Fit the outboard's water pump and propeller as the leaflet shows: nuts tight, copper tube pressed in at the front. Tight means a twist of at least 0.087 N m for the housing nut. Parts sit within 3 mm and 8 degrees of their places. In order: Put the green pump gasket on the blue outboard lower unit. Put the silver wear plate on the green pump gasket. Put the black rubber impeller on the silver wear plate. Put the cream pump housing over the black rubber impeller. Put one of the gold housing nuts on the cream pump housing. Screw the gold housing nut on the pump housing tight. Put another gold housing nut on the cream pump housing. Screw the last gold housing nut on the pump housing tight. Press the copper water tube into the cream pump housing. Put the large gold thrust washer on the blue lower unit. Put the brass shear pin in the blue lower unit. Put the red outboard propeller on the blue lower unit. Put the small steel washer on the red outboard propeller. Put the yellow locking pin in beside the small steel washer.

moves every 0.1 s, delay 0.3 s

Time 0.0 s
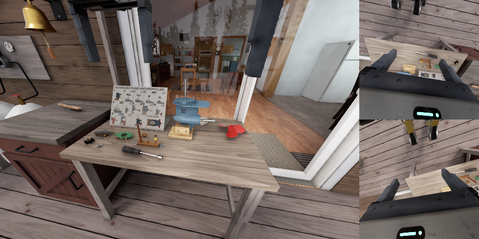C528 R529505280500600500403500524110e584474240 L467503317500600500403500523110e415475275 E514528

hold
R500497500 L500498500
R500491500e500491500 L500491500e500491500
R500483500e500482500 L500483500e500482500
R500477500e500478500 L500476500e501478500
R500475500e499479500 L500474500e502479500
R500476500e499479500 L500477500e501479500
R500479500e500479500 L500480500e500479500
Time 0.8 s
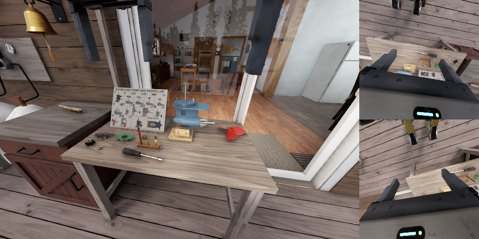C528 R529504280500600500403500524110e584475240 L467503317500600500403500523110e416476275 E514528

R500480500e500479500 L500480500e499479500
R500482500e501480500 L500481500e499480500
R500487500e502481500 L500487500e497481500
R500494500
R500499500 L500499500
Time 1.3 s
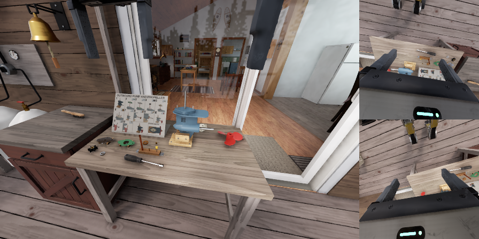C528 R529503280500600500403500523110e583475240 L467501317500600500403500523110e416476275 E514528

hold
hold
hold
B500500501
B502500510
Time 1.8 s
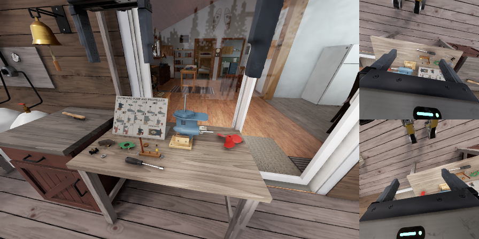C528 R529505280500600500403500524110e584474240 L467503317500600500403500523110e415475275 E514528

B504500524
L499500501 B507500540
R499500501 B510501553
L499500500 B512501563
R499500501 L499500500 B512501569
B512500570
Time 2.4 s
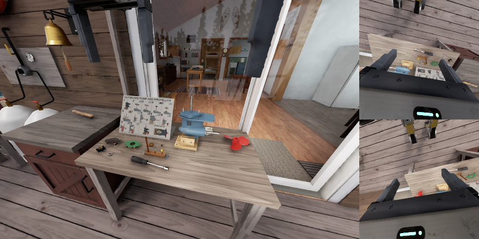C528 R529505280500600500403500523110e584474240 L467503317500600500403500523110e415475275 E514528

B512500568
L500500500 B511501562
B509501552
B507500538
B504500523
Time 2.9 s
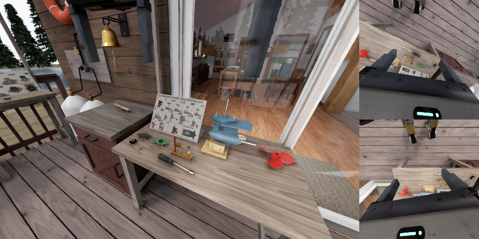C528 R529505280500600500403500523110e584474240 L467503317500600500403500523110e415475275 E514528

R502500499 B503500509
L501500500 B510500501
B523500499
L502501503 B537500499
B548500500
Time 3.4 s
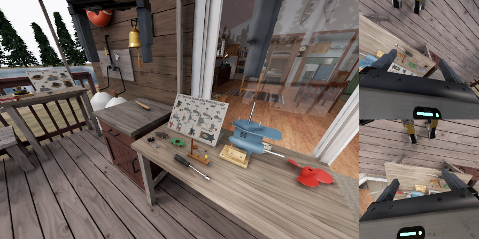C528 R529505280500600500403500524110e584474240 L467503317500600500403500523110e415475275 E514528

B557500500
B561500500
B561500500
B556500500
B549500500
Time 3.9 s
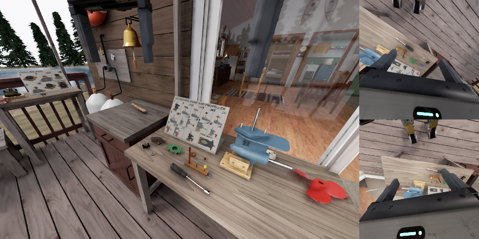C528 R529505280500600500403500524110e584474240 L467503317500600500403500523110e415475275 E514528

B539500500
B526500500
B512500500
B503500493
B503500479
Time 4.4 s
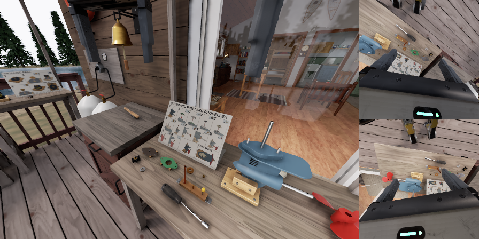C528 R529505280500600500403500524110e584474239 L467503317500600500403500523110e415475274 E514528

B507500462
L502501502 B512499448
R502500501 B514499438
B515499434
B515500434
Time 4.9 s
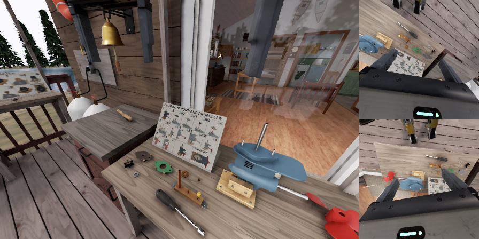C528 R529505280500600500403500524110e584474240 L467503317500600500403500523110e416475275 E514528

B513500440
B511500451
R499500499 B508499465
B504499481
B506500495
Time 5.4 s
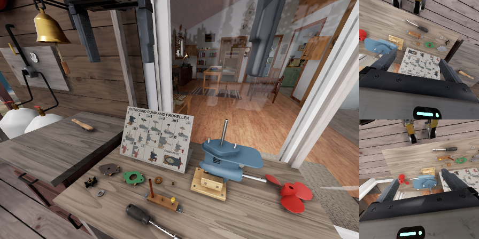C528 R529505280500600500403500524110e584474239 L467503317500600500403500523110e415475274 E514528

L498499499 B517500501
B529500501
B533500500
B524500500
hold
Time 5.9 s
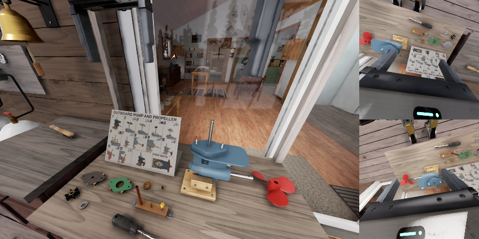C528 R529504280500600501403500523110e584474240 L467503317500600500403500523110e416475276 E514528

hold
R499499497 L500499497
hold
hold
hold
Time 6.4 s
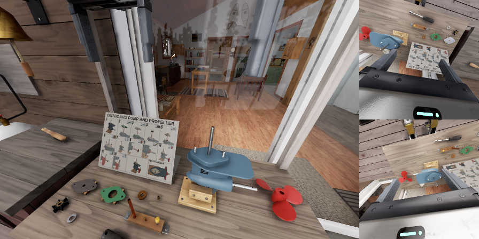C528 R529505280500600500403500523110e584474240 L467503317500600500403500523110e415475275 E514528

E499501
E494512
E486528
E481537
E484531
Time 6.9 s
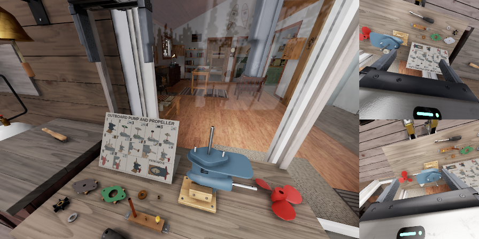C528 R529505280500600500403500523110e584474240 L467503317500600500403500523110e415475275 E514528

hold
hold
hold
hold
hold
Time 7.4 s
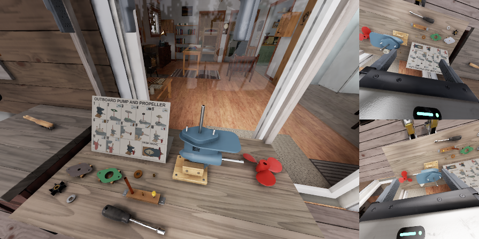C536 R525502283500600500401500516110e583471247 L461500316500600500401500516110e412472269 E510536

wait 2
L500501501
L500504504499499499500
L500509508498498497500
L500515512497497496500e493510513
L499521516497495495500e491514517
L499526519496494494500e489517519
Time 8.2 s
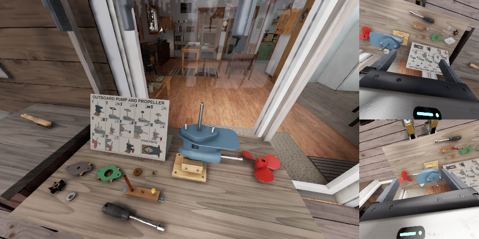C537 R525502283500600500401500516110e583471247 L460501317501600499401501515110e412472270 E509536

L499531521495492493500e488520521
L498537523494491492500e486525522
L496542523493489492500e484530522
L495547523492487491500e482533521
L494552522491485491500e481536519
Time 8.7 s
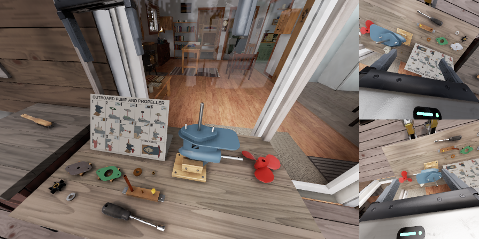C537 R525502283500600500401500516110e583471247 L460515326513599492401513503110e407480279 E509536

L492556520491483491500e480540516
L489559517491482492500e479542511
L486562513490481493500e479543506
L484564510489479494500e479543501
L482564506490478495500e479541496
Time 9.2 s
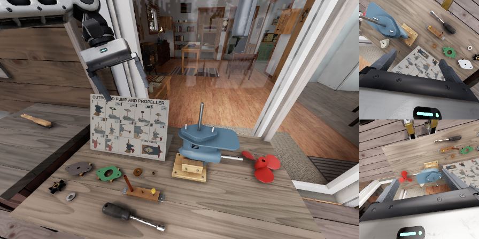C537 R525502283500600500401500516110e583471247 L457543338532593482408527473110e397499289 E509536

L479564501490478497500e479538490
L476562496490478498500e480536486
L474559492490478499500e482532484
L472556489491478501500e482528480
L471552486492479502500e483523479
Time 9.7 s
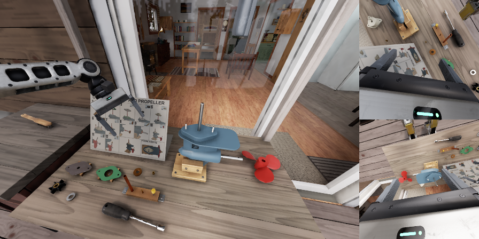C537 R525502283500600500401500516110e583471247 L447578341548586481429525434110e386521289 E509536

L471546483493481502500e487518477
L472541482493483503500e488513478
L473535482494485504500e490510480
L476529483495487504500e492507483
L479524485496489503500e493504484
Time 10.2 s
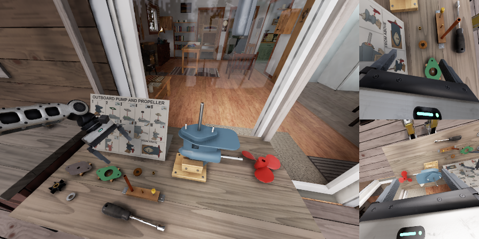C537 R525502283500600500401500516110e583471247 L432606333553584487460511409110e377535279 E509536

L483518487497491503500e495503488
L487513490497494503500
L491508494498496502500
L495504497
hold
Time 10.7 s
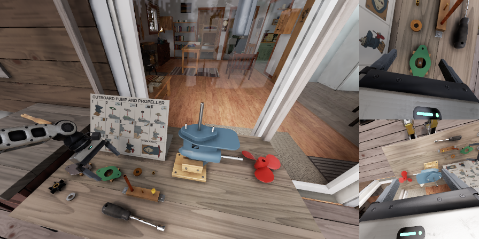C537 R525502283500600500401500516110e583471247 L420619325550586491480501402110e373539270 E509536

hold
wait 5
L500509499500499500482
L501518498
L501520498
L500517499
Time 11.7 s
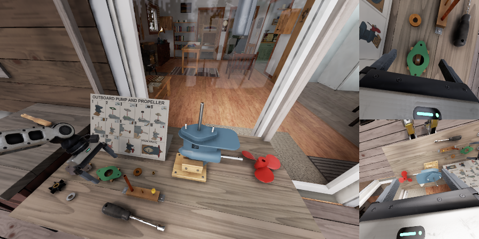C537 R525502283500600500401500516110e583471247 L418621324549587491482500402110e373539268 E509536

L499510500
hold
hold
L500499500500500499460
L500499500500500499460
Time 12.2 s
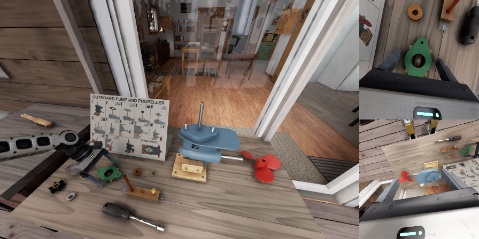C537 R525502283500600500401500516110e583471247 L419629323549587491483500401092e374541271 E509536

L500500500500500500460
L500500500500500501490
L500500500500500500490
L500500500500500500490
hold
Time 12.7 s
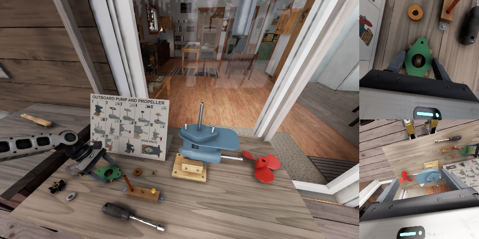C537 R525502283500600500401500516110e583471247 L419629323550586491483500401069e374541271 E509536

hold
hold
hold
L500488500
L501474500
L510462500
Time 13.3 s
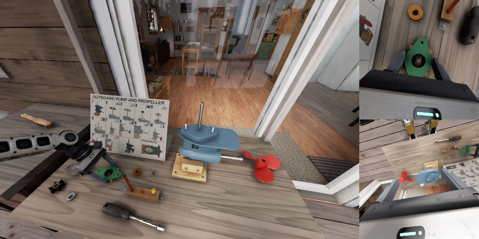C537 R525502283500600500401500516110e583471247 L419629323549587491483500401069e374541271 E509536

L520454501499500499500
L529451502
L536451503498500498500
L541453503
L543454503498501498500
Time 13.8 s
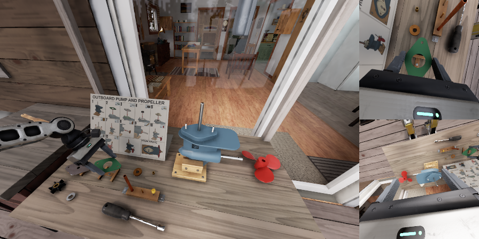C537 R525502283500600500401500516110e583471247 L424611324550586491483500401069e372538267 E509536

L544454504
L545455504
L545456504499500499500e515486526
L545457503
L545457504
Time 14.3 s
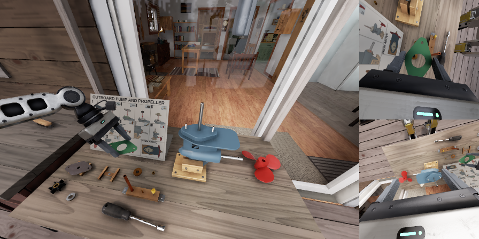C537 R525502283500600500401500516110e583471247 L447585326552585489483498402069e375535273 E509536

L546458504
L547458504
L547459504
L548460504
L548461505501500500500e539474524
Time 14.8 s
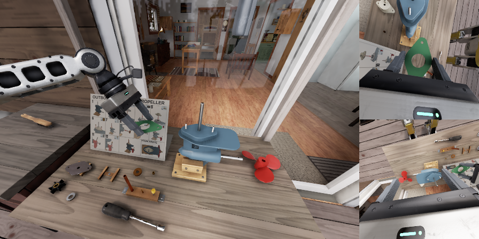C537 R525502283500600500401500516110e583471247 L472562328552585488482497402069e385527289 E509536

L549462505502500500500e542472520
L550465505502500500500e545474517
L548473505502500501500
L544483504502500501500
L532503503
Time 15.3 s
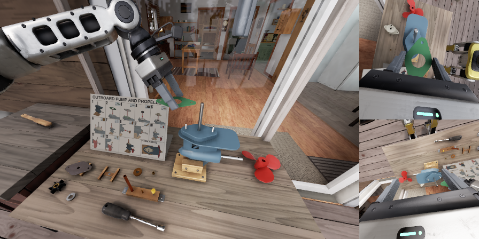C537 R525502283500600500401500516110e583471247 L498541331551585489482498402069e405514303 E509536

L519522502
L508534502501500500500
L502539500
L500540500
L499539500e495515503
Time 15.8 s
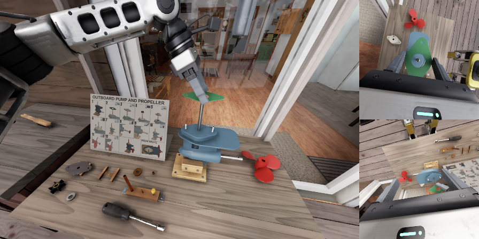C537 R525502283500600500401500516110e583471247 L515541332550586491482500402069e423509309 E509536

L499534500e496512502
L500527500e498511502
L500516500e499506501
hold
hold
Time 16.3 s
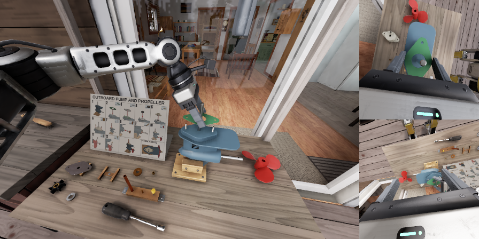C537 R525502283500600500401500516110e583471247 L515561332550586491482500402069e421518311 E509536

hold
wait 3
L499504499
L499509499
L499512500499500500500
L500511500
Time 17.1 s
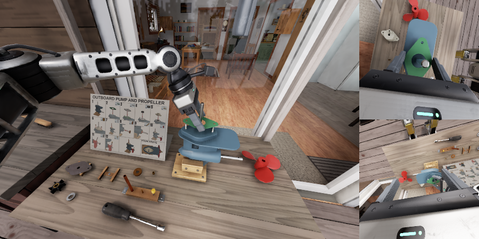C537 R525502283500600500401500516110e583471247 L515564332550586491482500402069e421519311 E509536

L500511500
L500512500
L500509500
hold
L500501500500500500500
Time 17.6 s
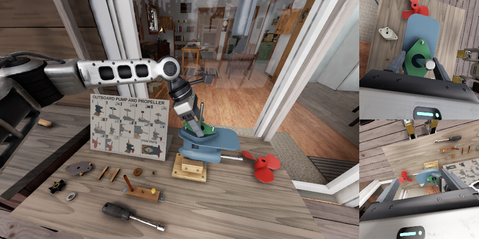C537 R525502283500600500401500516110e583471247 L515570332550586490482499402069e420522312 E509536

hold
hold
L500501500500500500517
hold
hold
hold
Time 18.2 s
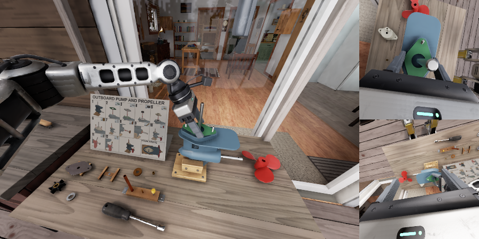C537 R525502283500600500401500516110e583471247 L515571332550586491482500402071e420523312 E509536

L500500500
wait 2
L493487501
L485475503
L479473503500499500500
L475482502
L467497501
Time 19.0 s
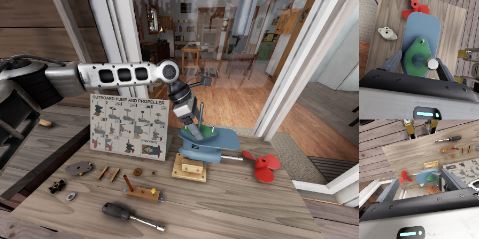C537 R525502283500600500401500516110e583471247 L514569332550586490482500402086e419523311 E509536

L458512499499499500500e465507484
L449521498499498501500e459509478
L445524497499497501500
L444526497
L444527498499498500500
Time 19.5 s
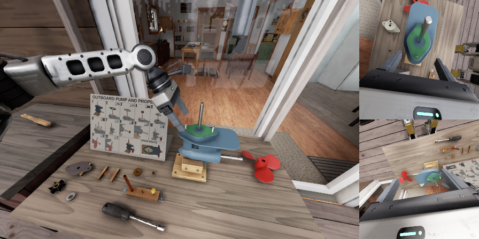C537 R525502283500600500401500516110e583471247 L498564333550586491484499401086e406522306 E509536

L444527498499498500500
L444527498499498501500
L445527498499498501500
L445527498500498501500
L444527499500498501500
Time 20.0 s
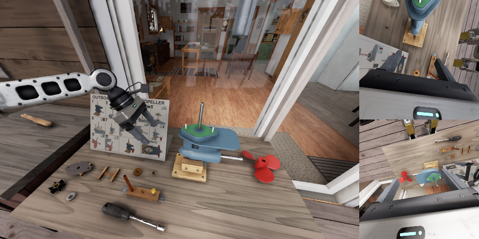C537 R525502283500600500401500516110e583471247 L468578331551586492488498401086e385530289 E509536

L444527499500498501500
L444527499500497500500
L445527499
L445527499500498501500
L445527499500498501500
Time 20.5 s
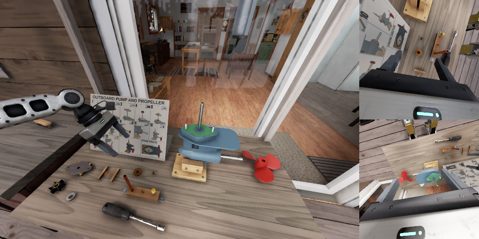C537 R525502283500600500401500516110e583471247 L437592330550586494492498400086e374535272 E509536

L445527500501498500500
L444528500501498500500
L445528500501498501500
L448526500501498501500e502503509
L456522500e505503511
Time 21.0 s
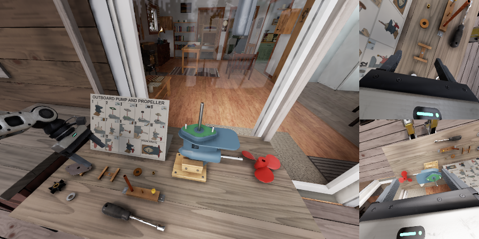C537 R525502283500600500401500516110e583471247 L407607330551586496496498400086e371537264 E509536

L465517501501499501500e505505512
L480511500
L494503500
hold
hold
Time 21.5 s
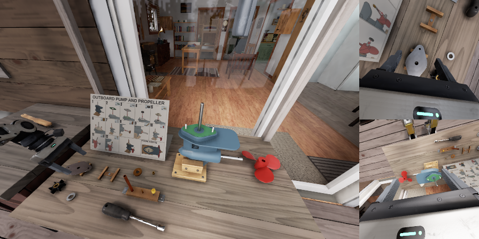C537 R525502283500600500401500516110e583471247 L382620330550586499499500400086e373540268 E509536

hold
hold
hold
L501510500500501500500
L502519500500503500500
L502521501
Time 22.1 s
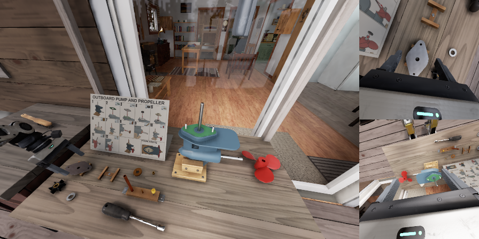C537 R525502283500600500401500516110e583471247 L380621330550587499499500400086e373540269 E509536

L501517501
L500510500
hold
hold
L500499500501500500460
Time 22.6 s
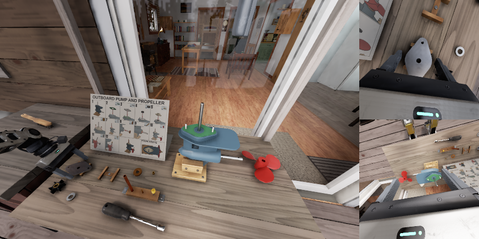C537 R525502283500600500401500516110e583471247 L381629330550587498497500400086e375543273 E509536

L500500500501500500460
L500500500500500500460
L500500500500500500490
L500500500500500500490
L500500500500500500490
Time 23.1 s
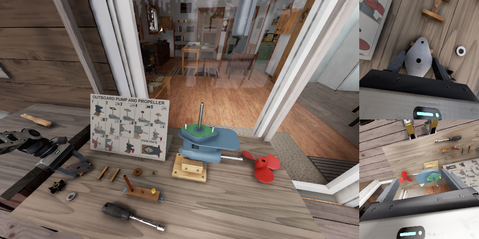C537 R525502283500600500401500516110e583471247 L381629330550587499497500400069e375544273 E509536

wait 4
L501489501
L504478502
L515474509500501498500
L529476516499502497500
L541475521499502497500
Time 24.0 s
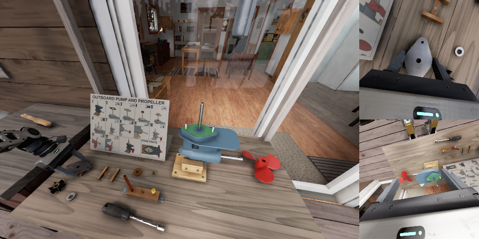C537 R525502283500600500401500516110e583471247 L381626330550587499497500400069e375543272 E509536

L547472523499502497500
L549471522499502497500e507492517
L550470521499502498500
L550468519499502498500
L550468517499503498500
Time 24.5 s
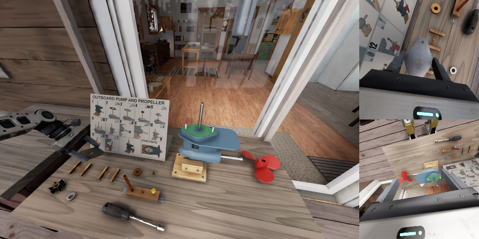C537 R525502283500600500401500516110e583471247 L400612340554584496494499400069e375540274 E509536

L550467515
L550466513500502499500
L550465510500502499500
L550464509500502499500e516485519
L493504499500500500500e498501498
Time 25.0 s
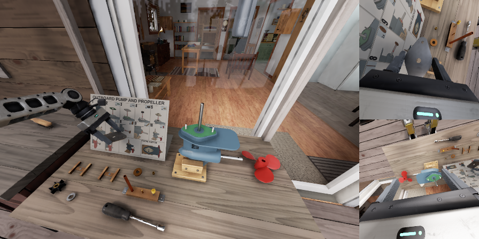C537 R525502283500600500401500516110e583471247 L426595349555583492490497401069e380536283 E509536

hold
hold
hold
hold
hold
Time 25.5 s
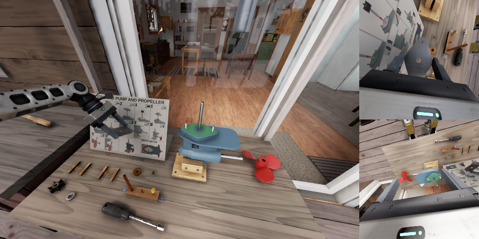C537 R525501283500600500401500516110e583471247 L433590350556582491488497401069e383534286 E509537

B494500500
B485500500
B482500500
B489500500
hold
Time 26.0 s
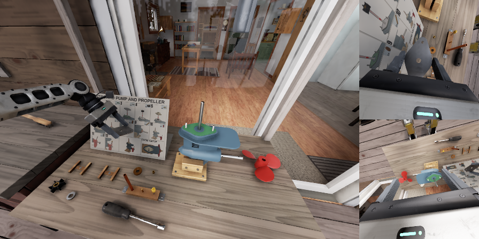C537 R525501283500600500401500516110e583470247 L433590350556583491488497401069e383533287 E509537

hold
hold
hold
hold
hold
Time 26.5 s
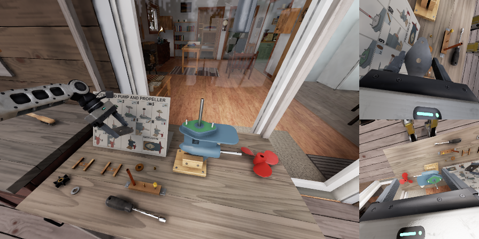C537 R525501283500600500401500516110e582471247 L433590350556583491488497401069e383533286 E509537

L507491502
L516481505501501500500
L528472508
L537468509501501500500
L542466509501501501500
